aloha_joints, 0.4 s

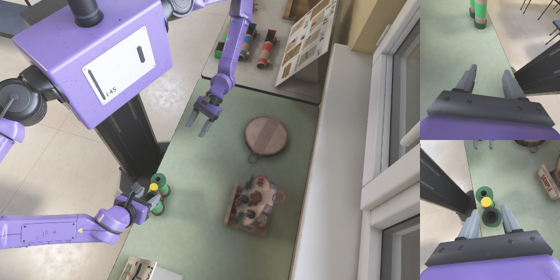R joints 58 76 89 122 95 61 -99, 323 -165 157, -22 64 -74, 95 32 1, 48. L joints 37 80 80 127 115 19 -102, 223 143 76, 2 -78 -62, -100 -2 0, 58. Torso joints 806. Base. Camera 681 -236 1041, -35 34 -87, 73 68 -2
[0.640, 1.400, 1.391, 2.210, 2.007, 0.324, -1.782, 0.61, 1.013, 1.321, 1.557, 2.126, 1.662, 1.062, -1.723, 0.51, 0.806, 0.000, 0.000, 0.000]

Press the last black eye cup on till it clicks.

[0.607, 1.685, 1.316, 2.288, 2.073, 0.266, -1.905, 0.61, 1.012, 1.386, 1.595, 2.056, 1.912, 1.162, -1.976, 0.51, 0.806, 0.000, 0.000, 0.000]
